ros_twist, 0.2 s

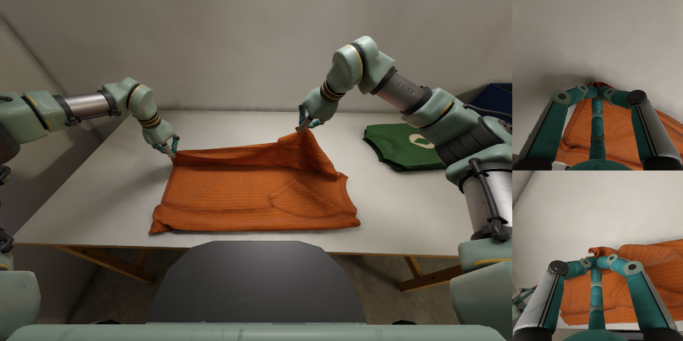R 609 -159 985, 39 20 -90, -80 -41 -44, 1, tips 0 -9 144, 7 3 144, -8 2 144. L 600 323 870, 16 0 -99, 85 -51 14, 2, tips 0 9 144, 7 -3 144, -9 -5 144. Base. Head 0 48. Camera 105 1 1321, 67 0 -75, 0 -100 0

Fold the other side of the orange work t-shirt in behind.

right_twist: {linear: {x: 0.067, y: 0.001, z: -0.034}, angular: {x: 0.00, y: 0.00, z: 0.00}}
right_gripper: {position: 0.014}
right_thumb: {thumb_x: 0.000, thumb_y: 0.000, thumb_z: 0.000}
right_index: {index_x: 0.000, index_y: 0.000, index_z: 0.000}
right_middle: {middle_x: 0.000, middle_y: 0.000, middle_z: 0.000}
left_twist: {linear: {x: 0.014, y: -0.004, z: -0.014}, angular: {x: 0.00, y: 0.00, z: 0.00}}
left_gripper: {position: 0.011}
left_thumb: {thumb_x: 0.000, thumb_y: 0.000, thumb_z: 0.000}
left_index: {index_x: 0.000, index_y: 0.000, index_z: 0.000}
left_middle: {middle_x: 0.000, middle_y: 0.000, middle_z: 0.000}
cmd_vel: {linear: {x: 0.000, y: 0.000}, angular: {z: 0.00}}
head: {pan: 0.00, tilt: 0.00}
